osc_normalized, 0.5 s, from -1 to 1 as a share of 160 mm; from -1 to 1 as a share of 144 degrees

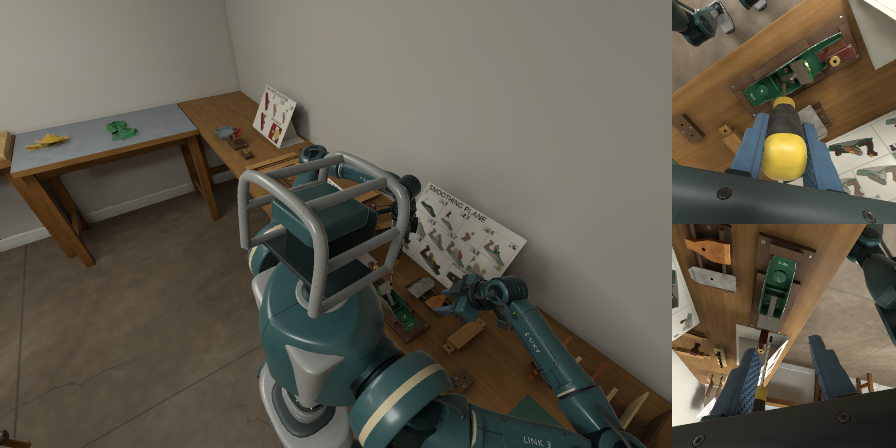R 373 -56 1105, -2 58 -81, -88 -40 -26, 46. L 374 138 1149, 0 -2 -100, 70 71 -1, 29. Base. Camera -167 -328 1826, 43 63 -65, 83 -56 0

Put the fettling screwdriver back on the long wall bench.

[0.014, 0.540, 0.105, 0.096, 0.124, -0.129, 0.17, 0.004, -0.031, -0.036, -0.047, 0.030, 0.314, 0.98, 0.000, 0.000, 0.000]
